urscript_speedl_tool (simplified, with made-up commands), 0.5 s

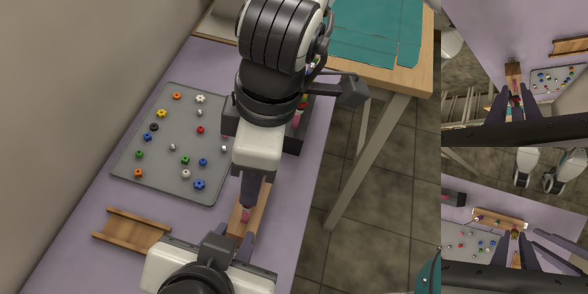R 55 458 281, -1 100 0, -21 0 -98, 21. L 33 494 223, 24 71 66, -94 1 33, 28. Base. Camera 605, 2 79 61, 100 -3 0

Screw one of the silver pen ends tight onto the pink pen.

right: speedl(in_tool([-0.092, -0.010, 0.007, 0.00, 0.00, 0.03]), a=5)
right: rq_move(213)
left: speedl(in_tool([0.000, 0.000, 0.000, 0.00, 0.00, 0.00]), a=5)
left: rq_move(200)
set_base([0.000, 0.000, 0.000])
